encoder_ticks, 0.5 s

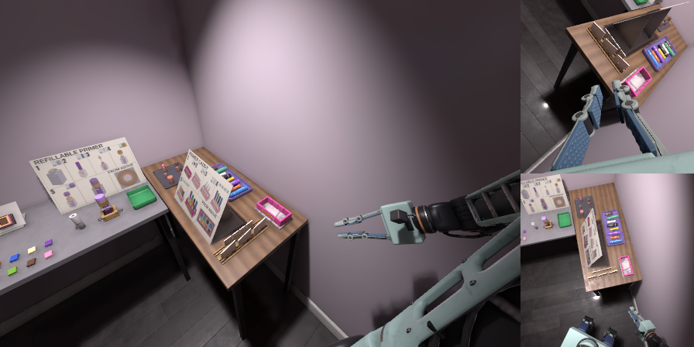R joints 80 20 25 122 41 67 -12, 363 -156 288, 43 63 -65, 76 13 63, 20. Torso joints 408. Base. Head -5 35. Camera 8 128 761, 81 -7 -58, -8 -100 0
2953,2270,2335,3434,2519,2815,1912,20,408,0,0,2048,1993,2448

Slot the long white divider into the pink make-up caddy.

2786,2140,2416,3445,2355,2679,1944,20,408,0,0,2048,1993,2448
